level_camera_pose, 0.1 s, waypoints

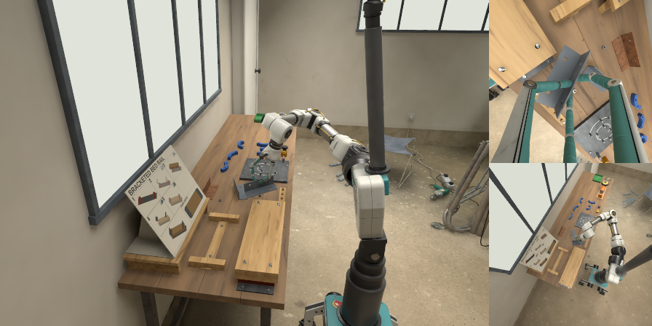R 71 771 1397, -31 95 10, -29 -20 94, 16, tips 0 -2 195, 18 9 200, -18 8 199. Base. Camera 907, 0 43 90, 100 0 0
R518693599469595510471480594016t500500500i500500500m500500500 B500500500

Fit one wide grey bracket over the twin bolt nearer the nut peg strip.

R526688582474593524513478597017t500513494i499491498m503488497 B501500500
